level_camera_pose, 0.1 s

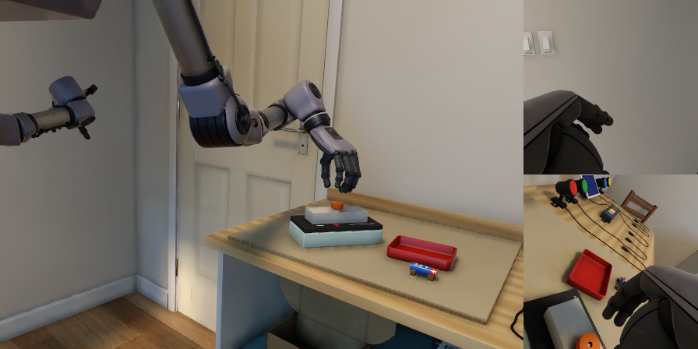R 190 205 956, 0 100 0, 74 0 -67, 41, tips 15 20 124, 23 75 125, 5 76 125, -13 76 122, -34 76 109. L -587 146 1309, 9 78 62, 87 24 -44, 96, tips 15 12 123, 26 -105 124, 5 -106 125, -16 -106 122, -40 -102 103. Base. Camera 1151, 1 20 98, 100 -5 0
R547551489500600500574500433041t500500500i500500500m500500500r500500500l500500500 L353537577509578562587524456096t500500500i500500500m500500500r500500500l500500500 B500500500

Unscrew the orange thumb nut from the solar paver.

R548557489500600500547500412029t500505499i500497499m500498500r500497500l500498500
